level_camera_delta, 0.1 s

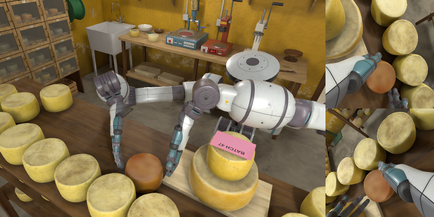R -56 559 575, 88 33 -35, -46 77 -44, 35, tips 72 128 92, 38 177 120, 6 189 126. L -20 535 536, -90 42 12, -35 -87 35, 35, tips 72 -128 92, 38 -177 119, 6 -190 126. Camera 694, 2 58 81, 100 -4 0

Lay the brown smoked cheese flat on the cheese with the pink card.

R504510499500500500499t500500500i500500500m500500500 L494510500500500499501t500500500i500500500m500500500
